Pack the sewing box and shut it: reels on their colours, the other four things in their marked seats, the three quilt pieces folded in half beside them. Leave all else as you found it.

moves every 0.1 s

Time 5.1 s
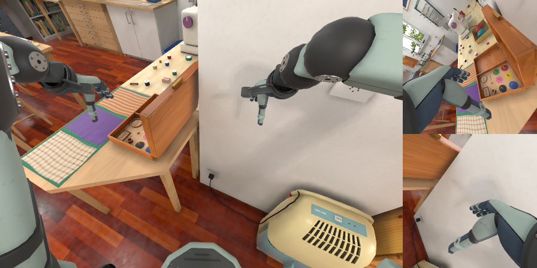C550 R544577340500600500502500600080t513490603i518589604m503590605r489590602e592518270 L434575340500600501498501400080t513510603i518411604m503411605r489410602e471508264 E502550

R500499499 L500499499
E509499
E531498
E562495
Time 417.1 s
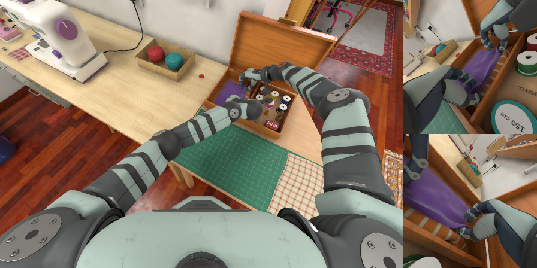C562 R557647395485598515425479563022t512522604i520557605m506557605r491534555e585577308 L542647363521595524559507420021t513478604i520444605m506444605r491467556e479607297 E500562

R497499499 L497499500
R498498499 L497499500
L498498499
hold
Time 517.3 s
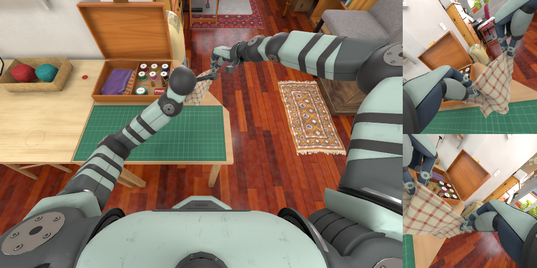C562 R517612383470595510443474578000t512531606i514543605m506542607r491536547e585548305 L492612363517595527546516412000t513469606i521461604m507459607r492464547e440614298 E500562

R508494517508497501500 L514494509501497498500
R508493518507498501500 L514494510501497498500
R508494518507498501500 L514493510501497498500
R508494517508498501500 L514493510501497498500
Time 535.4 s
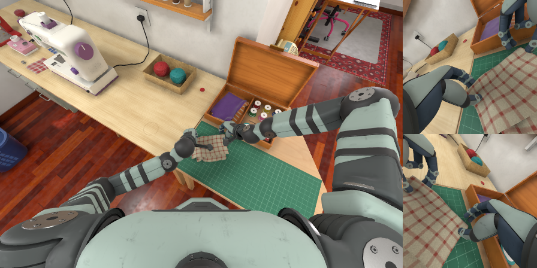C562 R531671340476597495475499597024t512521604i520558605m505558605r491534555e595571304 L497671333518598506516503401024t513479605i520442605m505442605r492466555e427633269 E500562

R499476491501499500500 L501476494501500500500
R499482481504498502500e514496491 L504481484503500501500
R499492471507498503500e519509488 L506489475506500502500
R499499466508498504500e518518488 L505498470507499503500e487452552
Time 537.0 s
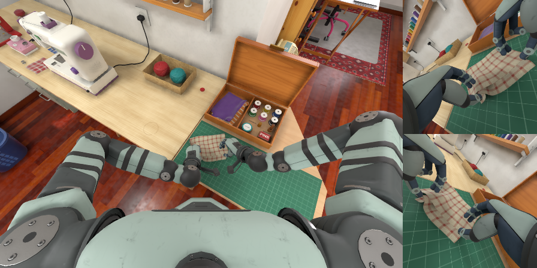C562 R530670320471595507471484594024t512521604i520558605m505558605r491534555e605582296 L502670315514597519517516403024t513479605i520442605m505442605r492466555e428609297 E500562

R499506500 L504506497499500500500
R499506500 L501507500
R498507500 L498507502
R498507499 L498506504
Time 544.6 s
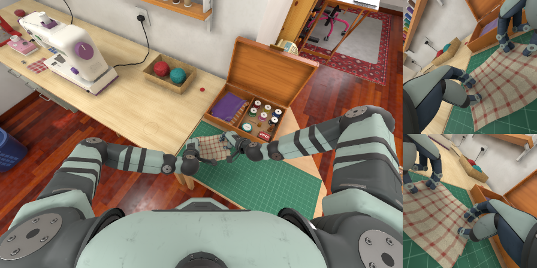C562 R532675331471595507472484595023t513521604i520558605m505558605r491534555e600582300 L500675325514597518517516403023t512478604i520442605m505442605r492466555e425613294 E500562

R500501496 L499502497t501501501
R501501493e504505496 L500502496
R501500491t499498501 L500501494
R501500489 L500501493t501504501
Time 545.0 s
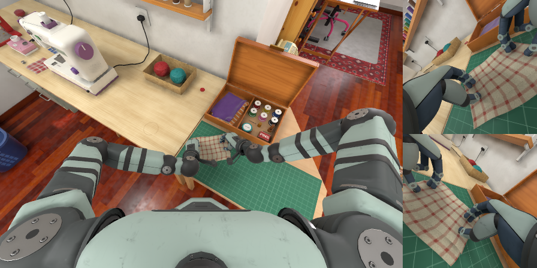C562 R532676329471596507472484595022t513523604i520558605m505558605r491534555e601583299 L500675324514597518517515403020t513475604i520442605m505442605r492466555e425612294 E500562

R501500489t499497501 L500501492
R501501489t500496501 L500501492t500506501
R501501490 L500501492t499507501
R501501490t500495501 L500501493
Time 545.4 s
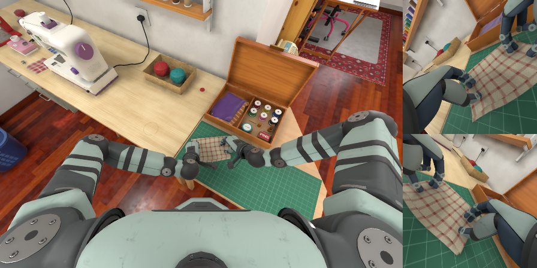C562 R532676325471595507472484595022t513523604i520558605m505558605r491534555e602584298 L500675321514597518517516403021t514476604i520442605m505442605r492466555e426611295 E500562

R501501491 L500501494t498508501
R501501493t499494501 L500502495500501501500
R501501494 L499502495
Lt498508501
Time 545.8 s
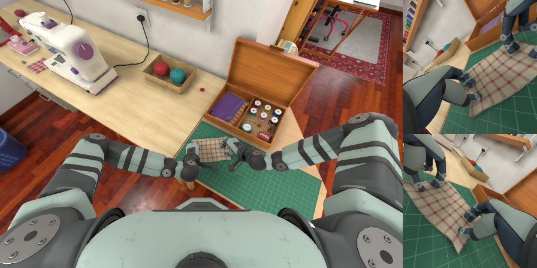C562 R533676323471595507472484595022t513523605i520558605m505558605r491534555e603584297 L500675320514597518517516403022t514477604i520442605m505442605r492466555e427610296 E500562

Rt499494500 L499502497500500500500
hold
Rt499493500 Lt497509501
hold
L499502498
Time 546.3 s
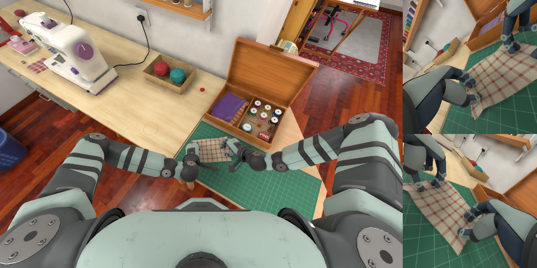C562 R533676322471595507472484595025t513520604i520558605m505558605r491534555e603585297 L500675320514597518517516403023t513478605i520442605m505442605r492466555e427610296 E500562

Rt498495501
Lt497509501
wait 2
Rt498496501
R500499499t498491501i500504500m500504500 L499501498t498512500i500497500m500497500
R500495499t498488500i500506500m500506500 L499497498t498515499i500494500m500494500
R500491500t499489500 L499492499t498515499
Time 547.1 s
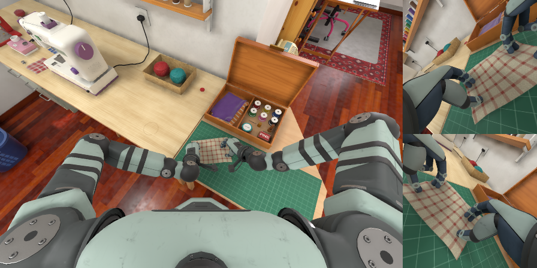C562 R533675322471596507472485595034t512514605i520561605m505561605r491534555e604584297 L500674320514597518517516403034t511487605i520439605m505440605r492466555e426611296 E500562

R500486503499501500500t500496499 L499487502499500500500t499508499
R499485507498503499500t501503500 L501485506497501500500t501496500
R498489512495505498500t501505500 L500489511495503500500t502492501
R497492515494507497500 L498493516493503499500t502492501
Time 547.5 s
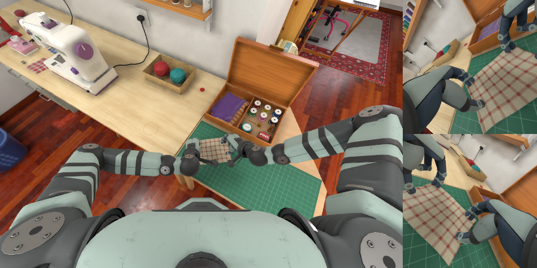C562 R532670325473596504476489596038t512512605i520564605m505563605r491534555e603577298 L500669323514598513515511402041t511490604i520436605m505436605r492466555e422618288 E500562

R498495519494507496500 L495496520493502500500t501495500
R498497520495506497500t501501500 L494498521495502500500
R498500518496504498500 L496501518
R498502515 L496503515500500500500e510510489
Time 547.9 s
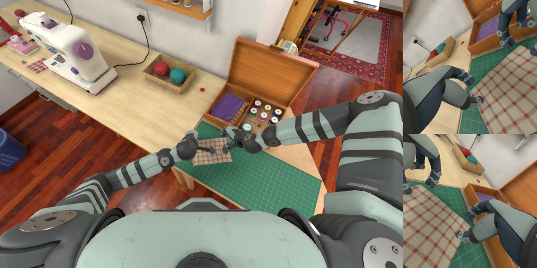C562 R532669334477597500484497599036t513514605i520564605m505564605r491534555e597572303 L499669330515599504511502401036t512485604i520436605m505436605r492466555e425632271 E500562

R498502511 L497502512e508506494
R498502507 L498501507e505503498
L499500503e501501500
R499500500 Le501501500
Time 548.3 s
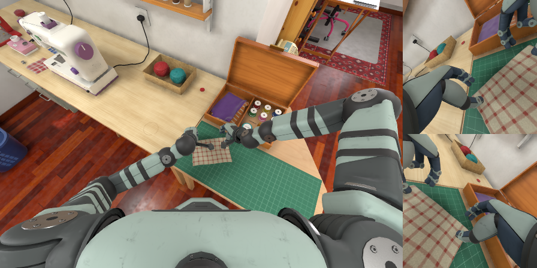C562 R531670337477597499484497599036t513514605i520564605m505564605r491534555e595572304 L497670334515599504512502401036t512485604i520436605m505436605r492466555e427633270 E500562

hold
hold
R501501500 L499501500499500500500
R501503501500500499500 L499503501
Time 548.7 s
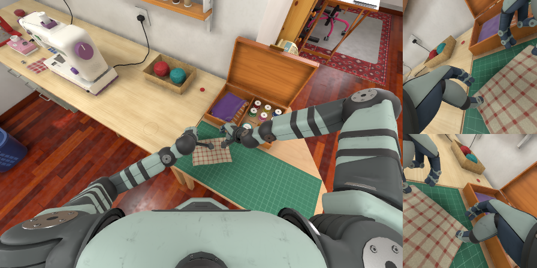C562 R531670338477597499484497599036t513514605i520564605m505564605r491534555e595572304 L497670334515599503512501401036t512485604i520436605m505436605r492466555e428634269 E500562

R501505502 L500505501499500500500
R501507503499499499500 L500506502499499500500
R502508503499499499500 L500508501498500500500
R502508503499499499500e498506501 L499508501
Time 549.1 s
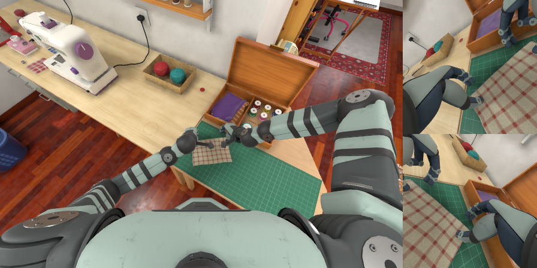C562 R532673339479598498483499599036t513514605i520564605m505564605r491534555e594574305 L497673335514599501512499401036t512485604i520436605m505436605r492466555e430635268 E500562

R501508501e498508500 L499507500e501499502
R500507500e498507501 L500505499e499497504
R500505500e497505501 L500504499e501498502
R500504499e498503501 L500504499
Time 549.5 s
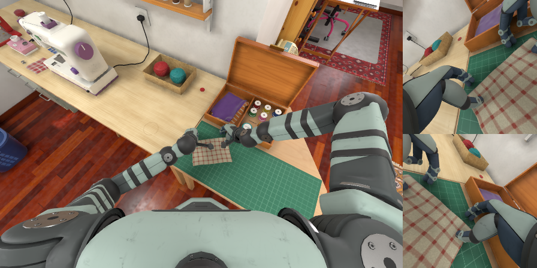C562 R532676340479598497483499598036t513514605i520564605m505563605r491534555e593576305 L497675335515599501512499401036t512485604i520436605m506437605r492466555e430635268 E500562

R500502498500500499500e498502501
Rt500501500
Rm500500501
hold
Rt500502500i500498500m500499501 Lt500499500i500501500m500501500
Rt500506500i500495500m500496500 L499502498t500495500i500505500m500504500
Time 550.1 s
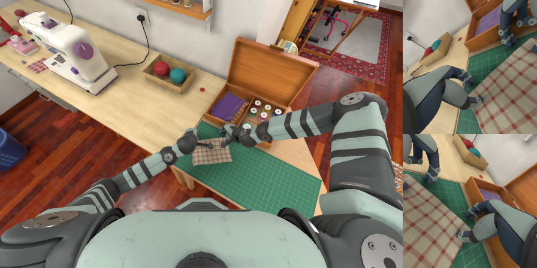C562 R532676340480598498483499598035t513515605i520563605m505563605r491534555e593576305 L497675336515599501512500401035t513485604i520437605m506437605r492466555e430635269 E500562

R500502496t500509500i500492500m500493500 L500502497t500492500i500508500m500508500
R500502495t500511500i500490500m500489500 L500501495t500489500i500510500m500511500
R501502494t500512500i500489500m500488500 L500502494499500501500t500489500i500511500m500512500
R501502494t500505500i500495500m500489500 L500502494t500494500i500505500m500510500
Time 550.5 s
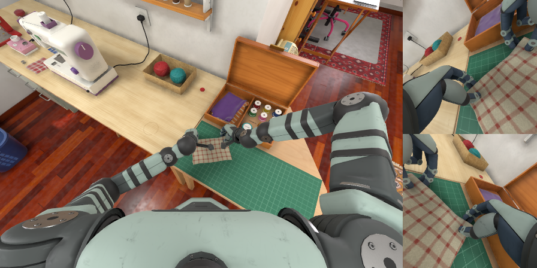C562 R532676339480598498483499599013t513527605i520551606m506554606r491534555e594576305 L498675335514599501512500401013t513473605i520449605m506447605r492466555e429635269 E500562

R501502494t500504500i500496500m500494500 L500502495t500497500i500505500m499505500
R501502494t500504499i499497500m499497499 L500502495i500501500m499500500
R501503493t501514495i498492498m499493497r500500499 L500502494t501490497i499506498m499504498r500500499
R501503493t502523490i498488495m499488494r500500497 L500502494t502481492i498510496m499510496r500500497
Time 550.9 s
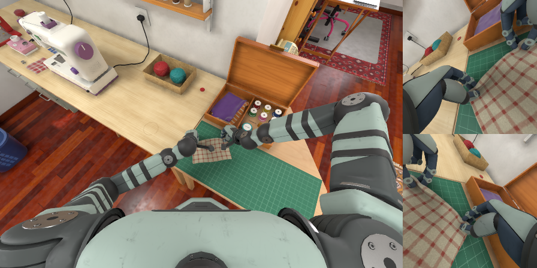C562 R532676338480598498483499598006t513531604i520548606m505551605r491534555e594576305 L498675333514599501512499401008t513470604i520451605m505448605r492466555e429634269 E500562

R501502494i498489495 L500502495t503477489i498512495m499513494
R501501496t501516493i498491496m499492497 Lt502482491m500510496
Rt501514494m499493497r500500498 L500501497r500500498
R500501497i498491497r500500498 Li498511496r500500498
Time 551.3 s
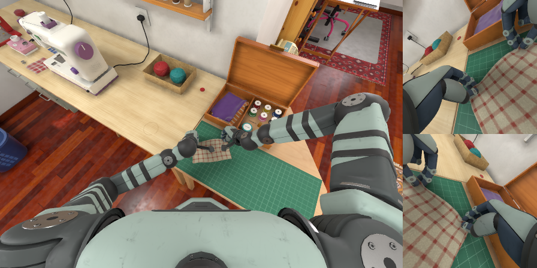C562 R533676337480598498483499598000t514535603i519547605m505548604r491534551e594576304 L498676333514599501512499401000t514465602i519452605m506453604r492466552e428634269 E500562

Rt501512495i499492497r500500498 L500501497500500500500r500500498
Rt501511496m500494498r500501498 Lt501484493r500500498
Rt501509496i499493497m500495498r500501498 L500501498t501486494i499510496m499507497r500500498
Rt501510496r500501498 Lt501487495i499510497m499506498r500499498
Rt501514494i498491497m500493497 Lt501486494m499506497r500499498
Rr500501499 Lm499507497
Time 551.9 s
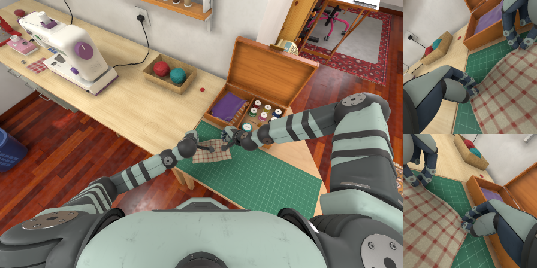C562 R533676337480598498483499598000t514535603i519547605m505548604r491535548e594576305 L498675332514599501513500401000t514466603i520453605m505453604r492465548e428634269 E500562

Rr500501499 Lt501485494r500499499
Rt501515494i499490496m499493497 Li498510496r500499499
hold
Lt501484493
Rm500492496 Lm500508496
hold
L500501498
